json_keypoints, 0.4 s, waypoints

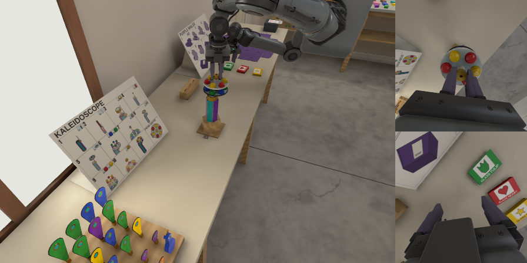R 479 -205 93, 16 -10 -98, -56 -83 -1, 94. L 388 282 272, 0 0 -100, -91 -41 0, 24. Base. Camera 106 1159 778, 29 -68 -67, -92 -38 -1
{"right": {"points": [460.0, -193.1, 211.3, 510.8, -157.3, 93.9, 446.9, -251.7, 92.8]}, "left": {"points": [387.6, 281.6, 391.7, 367.7, 272.6, 271.7, 407.4, 290.5, 271.7]}, "base": [0.0, 0.0, 0.000]}

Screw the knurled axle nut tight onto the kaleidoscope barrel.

{"right": {"points": [459.9, -192.9, 211.2, 510.8, -157.2, 93.8, 446.8, -251.6, 92.7]}, "left": {"points": [387.3, 282.7, 392.3, 368.3, 288.6, 272.3, 406.1, 276.5, 272.3]}, "base": [0.2, -0.2, 0.000]}
